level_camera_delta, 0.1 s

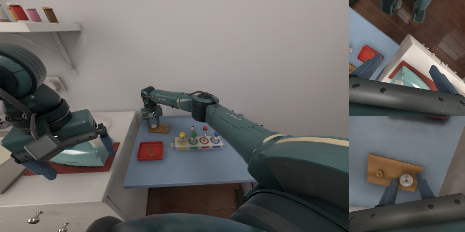R -124 469 523, 1 100 0, -93 1 -38, 43. L -215 252 154, 0 100 0, -88 0 -48, 110. Base. Camera 499, 0 61 79, 100 0 0

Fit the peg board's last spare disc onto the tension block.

R501502501500500500500 L500500500 B500500500
